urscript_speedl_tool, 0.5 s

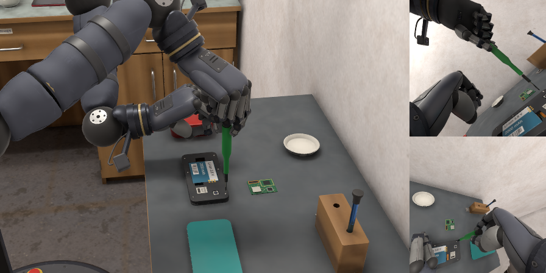R 32 462 717, 3 100 -3, 90 -4 -44, 2, tips 17 35 124, 17 59 125, 6 45 63, -10 43 56, -22 42 50. L 33 530 831, 85 49 19, -51 86 6, 0, tips 21 -44 80, 18 -48 125, 6 -43 74, -10 -40 67, -22 -39 60. Base. Camera 1489, 0 56 83, 100 1 0

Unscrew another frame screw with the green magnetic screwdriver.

speedl(in_tool([-0.001, 0.001, 0.002, -0.01, 0.00, 0.03]), a=5) # right
rq_move(255) # right
set_thumb([0.000, 0.000, 0.000]) # right
set_index([0.000, 0.000, 0.000]) # right
set_middle([0.000, 0.000, 0.000]) # right
set_ring([0.000, 0.000, 0.000]) # right
set_little([0.000, 0.000, 0.000]) # right
speedl(in_tool([0.000, 0.000, 0.000, 0.00, 0.00, 0.00]), a=5) # left
rq_move(255) # left
set_thumb([0.000, 0.000, 0.000]) # left
set_index([0.000, 0.000, 0.000]) # left
set_middle([0.000, 0.000, 0.000]) # left
set_ring([0.000, 0.000, 0.000]) # left
set_little([0.000, 0.000, 0.000]) # left
set_base([0.000, 0.000, 0.000])
